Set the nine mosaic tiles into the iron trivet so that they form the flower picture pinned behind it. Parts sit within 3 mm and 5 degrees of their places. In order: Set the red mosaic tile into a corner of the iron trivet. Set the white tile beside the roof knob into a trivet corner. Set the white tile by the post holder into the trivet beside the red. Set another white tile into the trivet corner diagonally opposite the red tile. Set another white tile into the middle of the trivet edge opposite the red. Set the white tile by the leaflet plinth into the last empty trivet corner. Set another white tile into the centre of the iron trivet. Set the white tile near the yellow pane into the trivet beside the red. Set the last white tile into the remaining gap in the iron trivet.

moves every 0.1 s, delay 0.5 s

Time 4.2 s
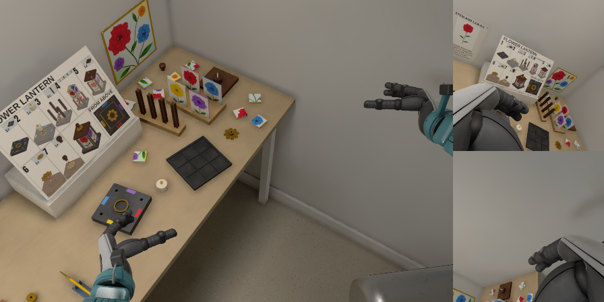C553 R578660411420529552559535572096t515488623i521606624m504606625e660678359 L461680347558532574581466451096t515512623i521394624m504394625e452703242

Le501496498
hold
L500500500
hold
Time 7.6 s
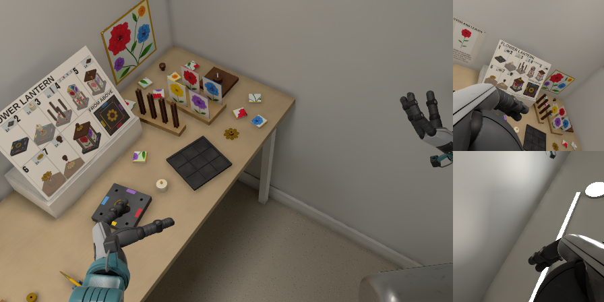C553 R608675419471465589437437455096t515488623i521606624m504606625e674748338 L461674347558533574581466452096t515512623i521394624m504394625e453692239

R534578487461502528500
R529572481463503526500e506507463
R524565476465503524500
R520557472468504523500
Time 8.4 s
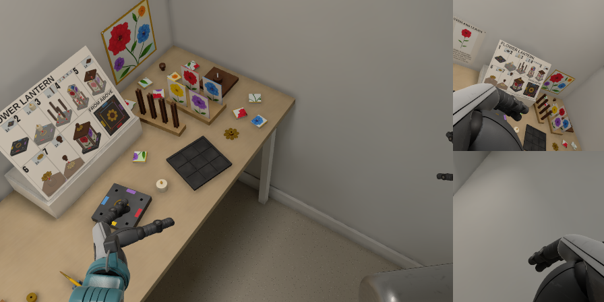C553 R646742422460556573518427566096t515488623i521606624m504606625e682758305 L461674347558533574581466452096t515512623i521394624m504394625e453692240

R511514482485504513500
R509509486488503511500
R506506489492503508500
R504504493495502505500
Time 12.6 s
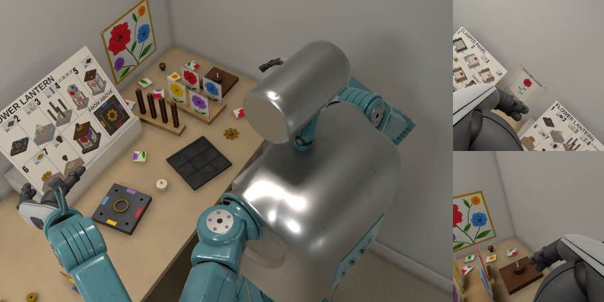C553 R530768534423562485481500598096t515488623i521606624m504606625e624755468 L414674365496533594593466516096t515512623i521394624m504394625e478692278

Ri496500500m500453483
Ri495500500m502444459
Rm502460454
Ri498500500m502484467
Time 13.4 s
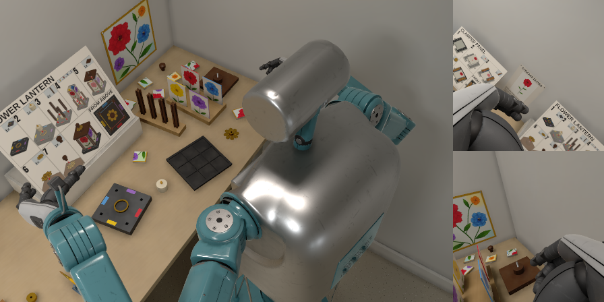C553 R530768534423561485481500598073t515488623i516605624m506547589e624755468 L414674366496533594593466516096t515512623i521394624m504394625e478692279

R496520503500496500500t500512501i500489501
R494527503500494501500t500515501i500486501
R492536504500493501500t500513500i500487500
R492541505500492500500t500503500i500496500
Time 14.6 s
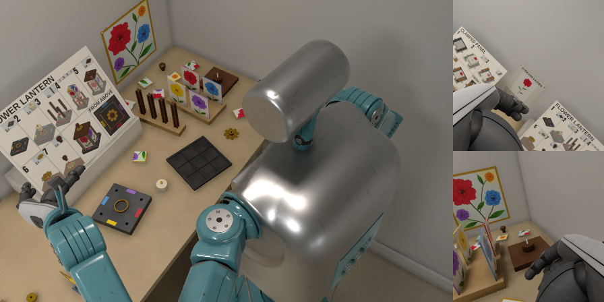C553 R524794537426560471463500593035t515512625i515581625m506543574e616757474 L414674366496533594593466516096t515512623i521394624m504394625e478692279

hold
R494502501
R487504501
R479507501500499500500
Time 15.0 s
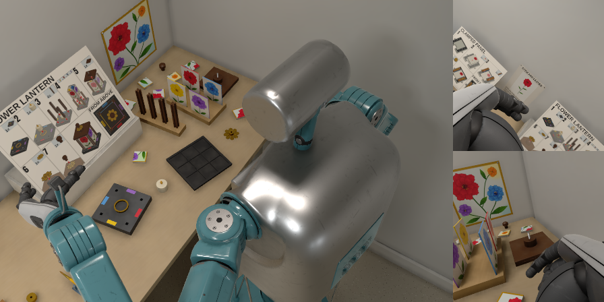C553 R524797537426560470462500592039t515510625i515584625m506544574e614759474 L414674366496533594593466516096t515512623i521394624m504394625e478692279

R473510502
R471519503
R474528502
R483530500500500499500
R493527500
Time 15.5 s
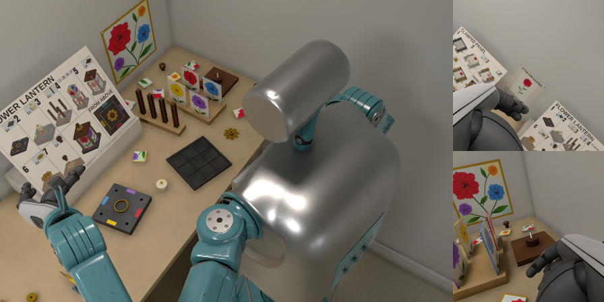C553 R519799537426560469461500592039t515510625i515584625m506544574e610760475 L414674366496533594593466516096t515512623i521394624m504394625e478692279

R499520500
R500514500
R500510500
R500508500
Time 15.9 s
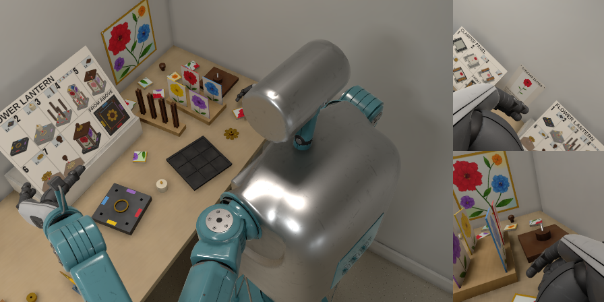C553 R508810538427560468460500592039t515510625i515584625m506544574e597764476 L414674366496533594593466516096t515512623i521394624m504394625e478692279

R500508499t497500500
R500507498499500499500i498502500
Rt495501500i497502500
Ri497503500
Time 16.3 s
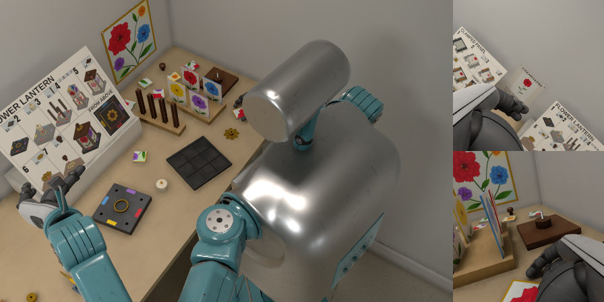C553 R508815538426560469461500592040t517509625i516584626m506544574e593766475 L414674365496533594593466516096t515512623i521394624m504394625e478692279

Rt496502500i498498500
R500504498t497504500i498496500
R500501498
R500500498
Rt498504500i499496500
Ri500495500
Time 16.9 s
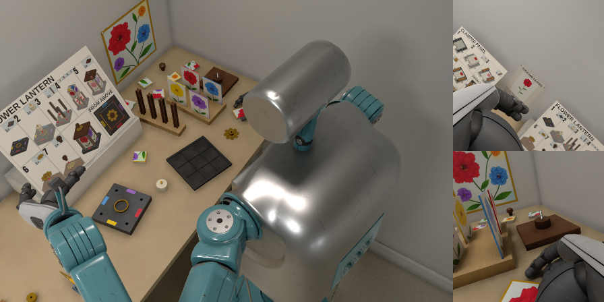C553 R508815538426560469461499592040t518508625i517583626m506544574e592766475 L414674365496533594593466516096t515512623i521394624m504394625e478692279

Rt499503500
Rt499503500i500495500
Rt499504500i499494500
Rt499504500
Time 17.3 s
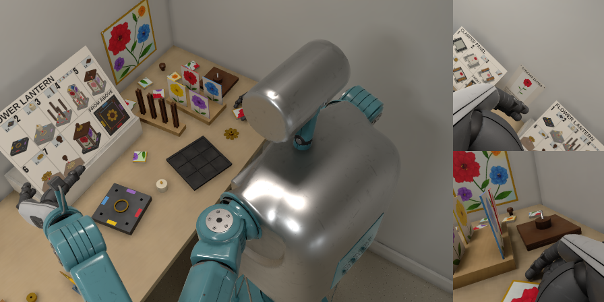C553 R508814538427560469461500592036t516512625i515581626m506544574e593766475 L414674366496533594593466516096t515512623i521394624m504394625e478692279

Rt499505499i499493499
Rt499502499i500495499
Rt500506499i501491498m500500498
Rt500508499i501490498m500500497
Rm500500497
R503499498m500500497
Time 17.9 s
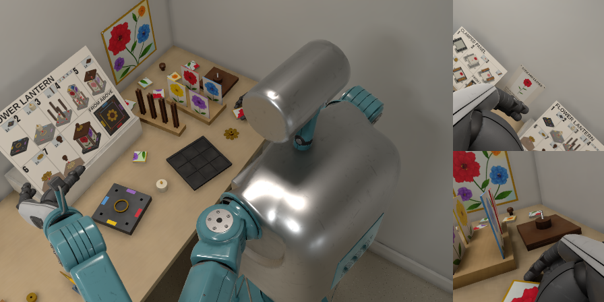C553 R508814538427560469461500592029t515515625i515575626m506544574e593766475 L414674366496533594593466516096t515512623i521394624m504394625e478692279

R507496495m500500497
R512487491
R515478485t501509499m500500497
R512474474500498500500
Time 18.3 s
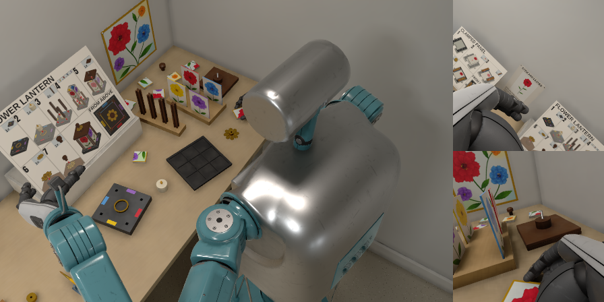C553 R508814538427560469461500592029t516515624i515574625m506544572e593766475 L414674366496533594593466516096t515512623i521394624m504394625e478692279

R504474464500496500500m500500497
R489480459500494500500
R476487459499493501500t501508499m500500497
R466492462499493501500
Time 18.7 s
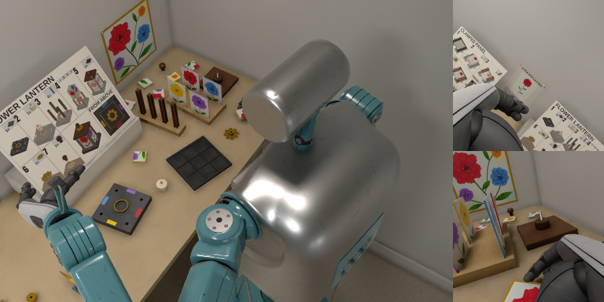C553 R512809534427561469461500592029t515515624i515573625m506544568e602764473 L414674366496533594593466516096t515512623i521394624m504394625e478692279

R461495466500493500500
R458497469500494500500t500509499m500501498
R457498471500494500500
R456499473500494500500
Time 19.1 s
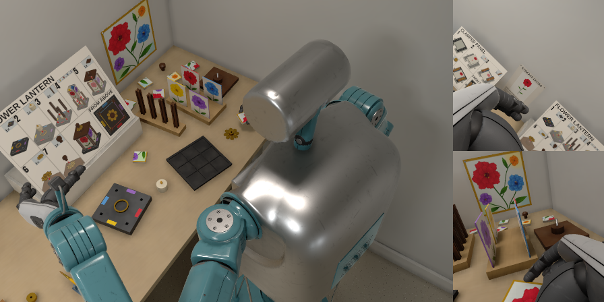C553 R509801517430561463454500589029t515515624i515573625m506544565e610763469 L414674366496533594593466516096t515512623i521394624m504394625e478692279

R455500474500494500500
R454502475500494500500
R455504477500494500500
R461507481500495500500
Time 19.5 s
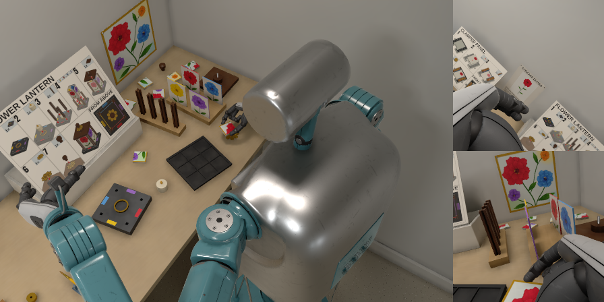C553 R489799501434561456445500584029t515515624i515573625m506545562e599769466 L414674366496533594593466516096t515512623i521394624m504394625e478692279

R470509486500496500500
R481511492
R491512496
R497510498
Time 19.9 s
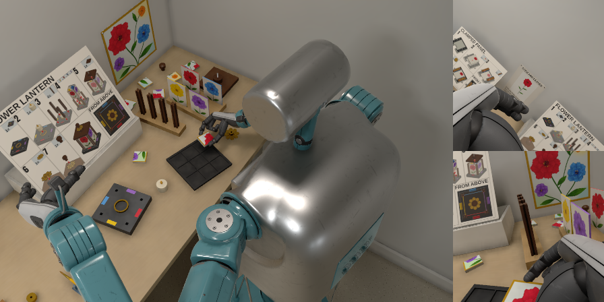C553 R472800491438561451438501579029t515515624i515573625m506545562e583772465 L414674366496533594593466516096t515512623i521394624m504394625e478692279

R499505500500500500500
hold
hold
R501500500
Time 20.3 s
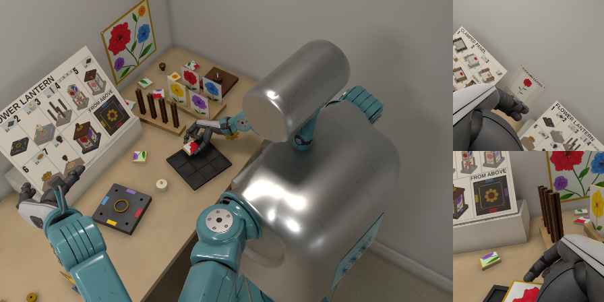C553 R463805487440561448436501576029t515515624i515573625m506545562e574772464 L414674366496533594593466516096t515512623i521394624m504394625e478692279

hold
hold
hold
R494501497
R488501493e490499499
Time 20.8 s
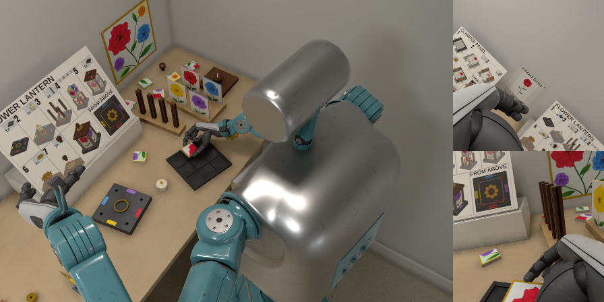C553 R462806487440561448435501576029t515515624i515573625m506545562e574772464 L414674366496533594593466516096t515512623i521394624m504394625e478692279

R482502489e487498501
R480503487500501500500e485497502
R482506490e487497503
R487509493t502508499i501492499e489498501
R493509496e493499500
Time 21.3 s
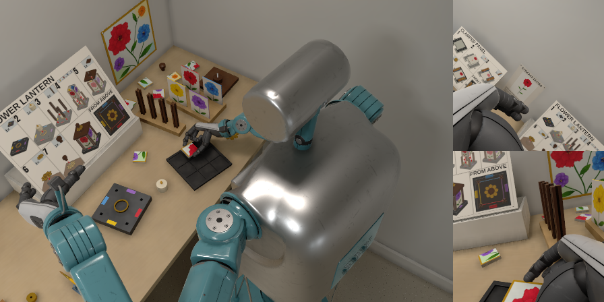C553 R460806486440561448436501576029t515515624i515573625m506545562e572772464 L414674366496533594593466516096t515512623i521394624m504394625e478692279

R498506498
R500504499
R500502500
hold
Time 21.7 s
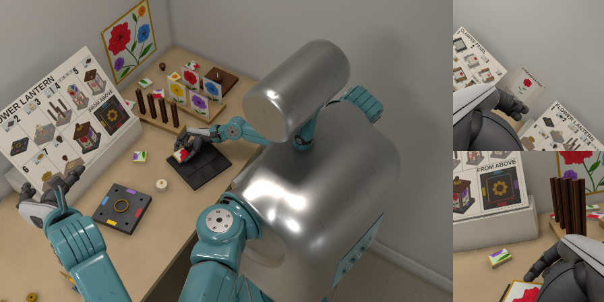C553 R453809481439561449436501577029t515515624i515573625m506545562e566771465 L414674366496533594593466516096t515512623i521394624m504394625e478692279

hold
hold
Rt500504500i500496500
Rt499500500i500499500
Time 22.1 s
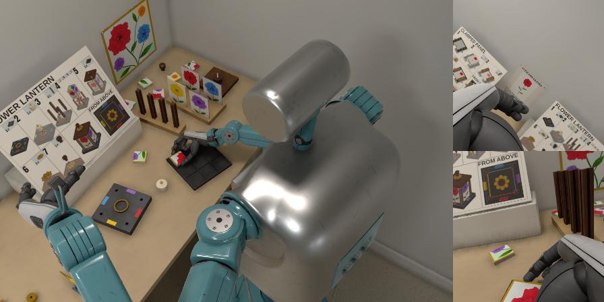C553 R452811480439561449436501577029t516515624i515574625m506545562e565771465 L414674366496533594593466516096t515512623i521394624m504394625e478692279

Rt500499500i500501500
Rt500498500i500502500
Ri500502500
Rt500497500i500503500m500500501
Rt500495500i500508500m500499505
Rt499497500m500498507
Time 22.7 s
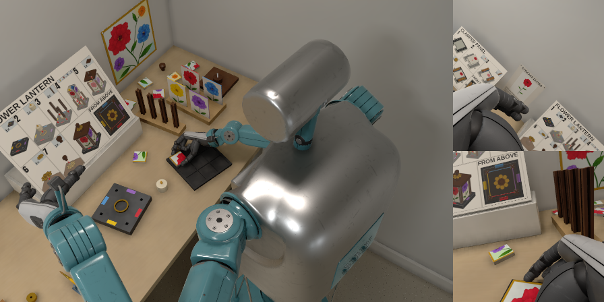C553 R452811481439561449436501577031t516514624i515575626m506545562e565771465 L414674366496533594593466516096t515512623i521394624m504394625e478692279

Rm500498508
Rm500500506
Rt500501500m500501505
hold
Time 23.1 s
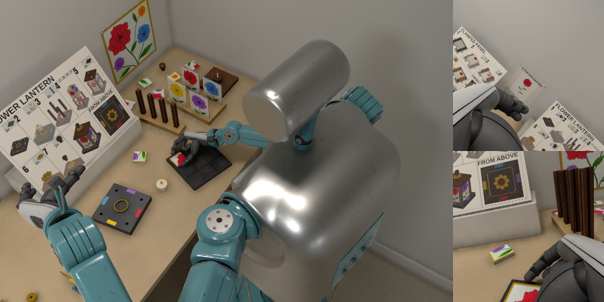C553 R452811481439561449436501577034t516512624i515577626m506545563e565771465 L414674366496533594593466516096t515512623i521394624m504394625e478692279

hold
R500493500t500499500i500501500
R500485500
R501475500
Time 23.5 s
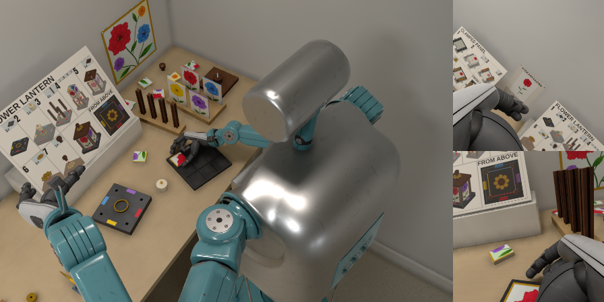C553 R452811481439561449436501577039t515509624i515584626m506543572e565771465 L414674366496533594593466516096t515512623i521394624m504394625e478692279

R501466501e507498508
R504457502500501499500e508497511
R508450503501501499500
R517450507501502498500
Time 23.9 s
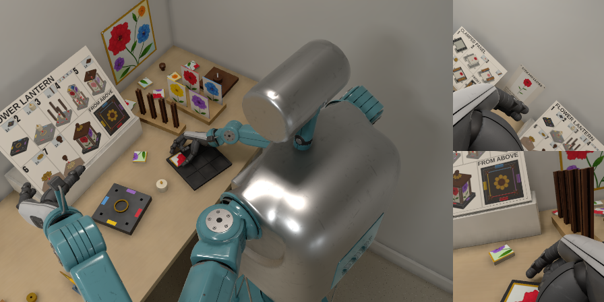C553 R452809481439561449436501577039t515510624i515584626m506544574e566771464 L414674366496533594593466516096t515512623i521394624m504394625e478692279

R526455510502504497500
R536465514503505496500
R543474518503506496500
R547481520503506495500
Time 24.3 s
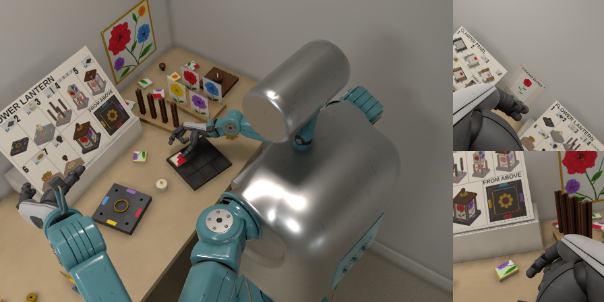C553 R454790482439562450437501578040t515509624i515584626m506544574e569770467 L414674366496533594593466516096t515512623i521394624m504394625e478692279

R549486520503507495500
R550490520503507495500
R550493521503507494500
R550495521503507494500
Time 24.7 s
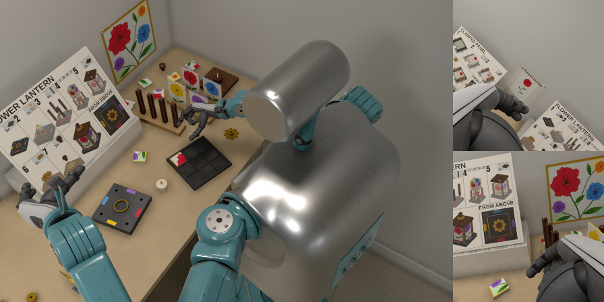C553 R469774488439567458444501583040t515509624i515584626m506544574e578770471 L414674366496533594593466516096t515512623i521394624m504394625e478692279

R550496521502507494500
R550497521502507494500
R550498522503507493500e542479500
R550499522502507493500
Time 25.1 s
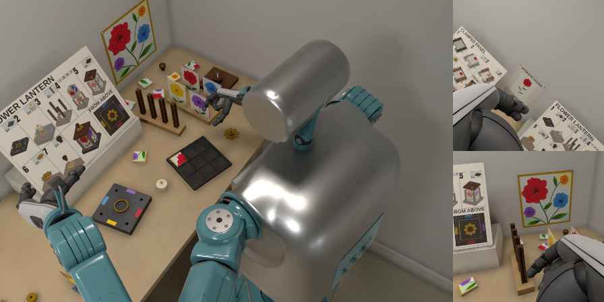C553 R487770496439572467452500588040t515509624i515584626m506544574e594767474 L414674366496533594593466516096t515512623i521394624m504394625e478692279

R549499521502507494500
R543500518502507495500
R535500515501506495500
R525500511501504496500
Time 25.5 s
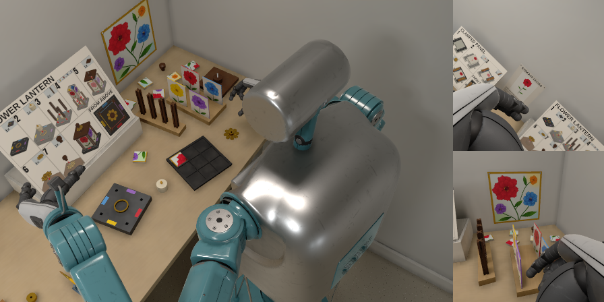C553 R509768506443578476462500593040t515509624i515584626m506544574e612759474 L414674366496533594593466516096t515512623i521394624m504394625e478692278

R517500508501502497500
R510500504
R505500502500501499500
R502500501
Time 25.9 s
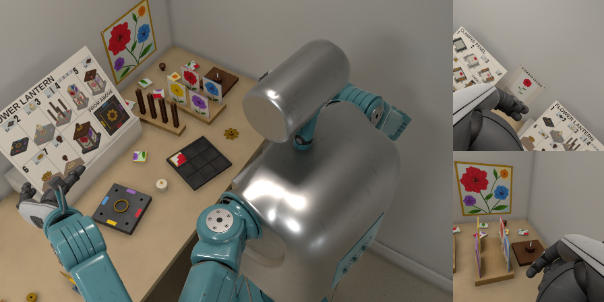C553 R529768515447583484472500596040t515509624i515584626m506544574e625752470 L414674366496533594593466516096t515512623i521394624m504394625e478692278

hold
hold
hold
B501499505
